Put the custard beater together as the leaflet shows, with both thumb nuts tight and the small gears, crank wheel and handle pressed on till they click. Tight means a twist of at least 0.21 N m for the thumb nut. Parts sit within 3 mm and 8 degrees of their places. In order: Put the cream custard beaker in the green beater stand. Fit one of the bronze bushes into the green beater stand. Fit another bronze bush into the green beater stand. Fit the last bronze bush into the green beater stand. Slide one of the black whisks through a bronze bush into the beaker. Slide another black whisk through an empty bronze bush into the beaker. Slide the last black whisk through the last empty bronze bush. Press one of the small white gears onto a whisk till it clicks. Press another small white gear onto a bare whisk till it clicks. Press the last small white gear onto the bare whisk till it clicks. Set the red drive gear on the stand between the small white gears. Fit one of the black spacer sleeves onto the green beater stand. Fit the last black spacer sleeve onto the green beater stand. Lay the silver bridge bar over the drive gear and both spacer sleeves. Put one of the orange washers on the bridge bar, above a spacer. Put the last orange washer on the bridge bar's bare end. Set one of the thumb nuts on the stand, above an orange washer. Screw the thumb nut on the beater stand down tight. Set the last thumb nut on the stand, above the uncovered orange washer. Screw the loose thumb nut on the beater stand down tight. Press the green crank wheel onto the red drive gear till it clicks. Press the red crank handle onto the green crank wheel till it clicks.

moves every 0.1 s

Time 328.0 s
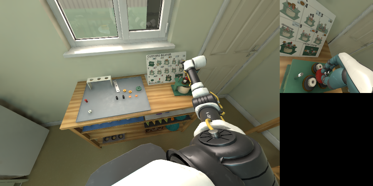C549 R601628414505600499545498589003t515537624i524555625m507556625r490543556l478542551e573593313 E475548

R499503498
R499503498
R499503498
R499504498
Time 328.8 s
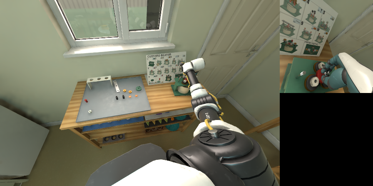C549 R602632414505600500545498589003t515537624i524555625m507556625r490543556l478542551e572594313 E475548

R499498498
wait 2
Rt500507498i499496499m499495498
Rt500501500i500499500m500499500
Rt500498500i500502500m500502500
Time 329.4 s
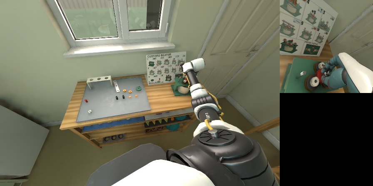C549 R601632414505600500545498589004t515537624i524555626m507556625r490543556l478542551e572594313 E475548

Rt500497500i500504500m501504500
Rt500493500i501510500m500508500r500499501l500499501
Rt500489500i499514500m500513500r500499502l501497503
Rt500492500i499510500m499509500r500498506l501498505
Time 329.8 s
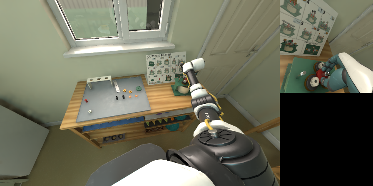C549 R601632414505600500545498589020t515530624i525564626m507565625r490542557l478541552e572594313 E475548

Ri499504500m499504500r500499504l500499503
Rl500501504
Rm500499500r500498503l501499504
Rr500498503l501499504
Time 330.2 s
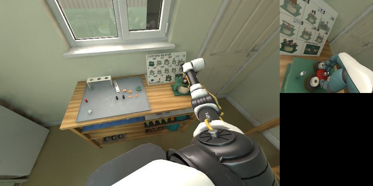C549 R601632414505600500545498589028t514525624i524568626m506569625r490540562l478540557e572594313 E475548

Rr500499503
hold
Rr500501501
Rr500501501
Rr500501501
R499490498r500500501
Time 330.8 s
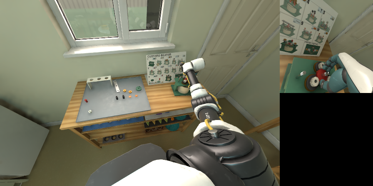C549 R602632414505600500545498589028t514525624i524568626m506568625r490540565l479539559e572594313 E475548

R499480498r500500501
R496468498500497500500
R491461496500493500500
R476467493500489500500
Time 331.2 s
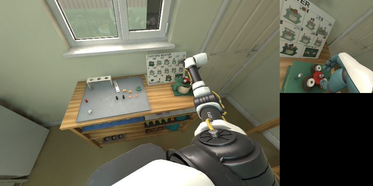C549 R600621413505600500541498591028t514525624i524568626m506568625r490540566l479539559e575591313 E475548

R459480490499488501500
R447496489499487501500
R443506489499487501500
R443512488499487501500
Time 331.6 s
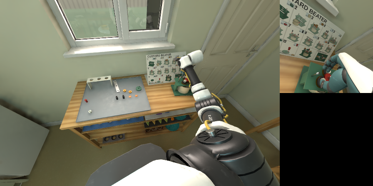C549 R581618410505600500524499597028t514525624i524568626m506568625r490540566l479539559e575596309 E475548

R444512488500487501500
R445512488500487501500
R445511488499487501500
R444511488499487501500
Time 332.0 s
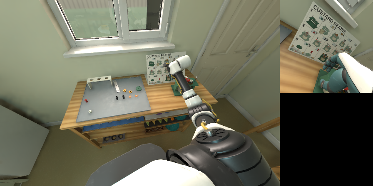C549 R558624405504600500506499600028t514525624i524568626m506568625r490540566l479539559e568605306 E475548

R444512489500487501500
R445512489500487501500
R445512488499487501500
R444511488499487501500
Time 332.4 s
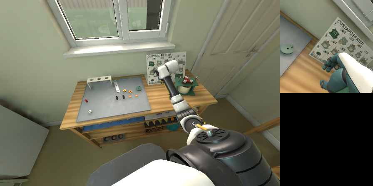C549 R535629401503600501487500599028t514525624i524568626m506568625r490540566l479539559e554613305 E475548

R445511489500487500500
R445511489500487500500
R445512488500487501500
R446511488500487501500
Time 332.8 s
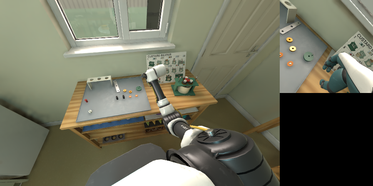C549 R513635396502600501469500595028t514525624i524568626m506568625r490540566l479539559e537618302 E475548

R445511488500487501500
R445511489500487501500
R444512488499487501500
R445511488499487500500
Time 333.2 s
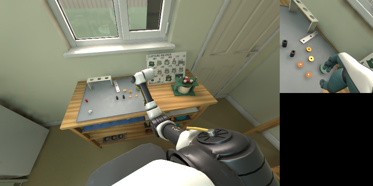C549 R490640392501600500451500587028t514525624i524568626m506568625r490540566l479539559e520619299 E475548

R445511488500487500500
R448511489500488501500
R450510489500489501500
R458510491500490501500
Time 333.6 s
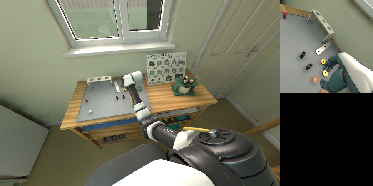C549 R468645388501600500437501577028t514525624i524568626m506568625r490540566l479539559e506617297 E475548

R464512491500491501500
R478513495501494501500
R491514497500496500500
R499510498
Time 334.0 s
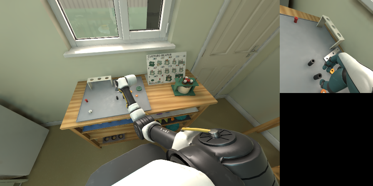C549 R458652386500600500429500571028t514525624i524568626m506568625r490540566l479539559e502615296 E475548

R500503499
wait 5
R500499499
hold
hold
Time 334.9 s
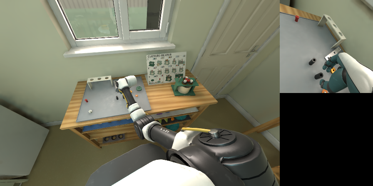C549 R458653386500600499429501570028t514525624i524568626m506568625r490540566l479539559e502615296 E475548

hold
R498505500501500500500
R497512501
R498515500
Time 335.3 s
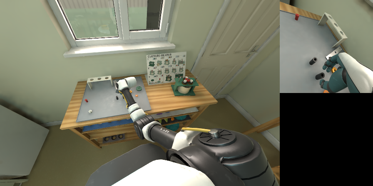C549 R457657386500600500429500570028t514525624i524568626m506568625r490540566l479539559e502615296 E475548

R499514500
R499511499
R499508499
R500504498
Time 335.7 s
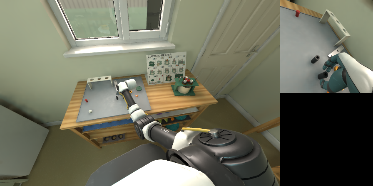C549 R457662387500600500429500570028t514525624i524568626m506568625r490540566l479539559e502615296 E475548

hold
hold
hold
R499498499t501505500i500494500m500495500
hold
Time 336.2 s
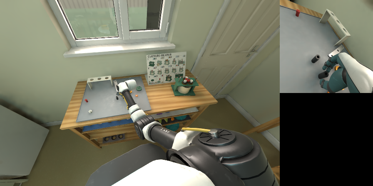C549 R457662386500600500429500570023t515527624i524565626m506566626r490540566l479539559e502615296 E475548

Ri500494500m500495500
Rt500504500i500494500m500494500
Ri500494500m500495500
Rt500504500i500494500m500494500
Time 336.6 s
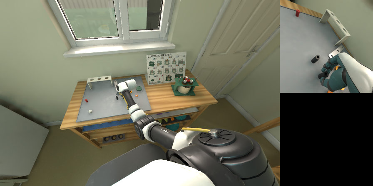C549 R457662386500600500429500570013t515531624i524559626m506560626r490540566l479539559e502615296 E475548

Rt500499500i500499500m500494500
Rt500501499i499497499m500499499
Rt501508498i499495498m500498498r500500499
Rt501513497i499494498m500497498r500500497l501500497
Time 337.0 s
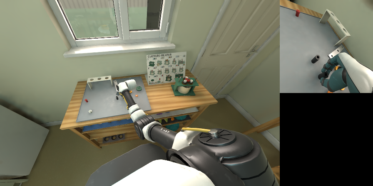C549 R457662386500600500429500570011t515531624i524557626m506558625r490540565l479539559e502615296 E475548

Rm500496498
Ri499494498m499495498r500500497
Rr500500497l501500497
hold
